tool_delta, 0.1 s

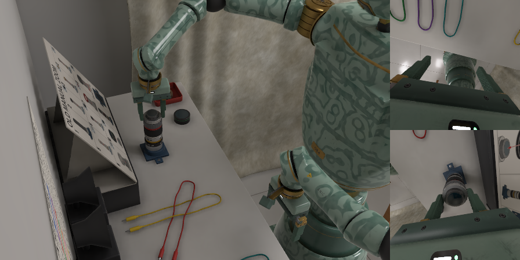R -115 910 1049, 0 100 0, -97 0 -23, 56. L 251 956 693, 0 100 0, -40 0 92, 110. Base. Camera 1874, 1 68 73, 100 -2 0

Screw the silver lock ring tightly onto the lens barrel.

R500500499500500491517 L500500500 B500500500
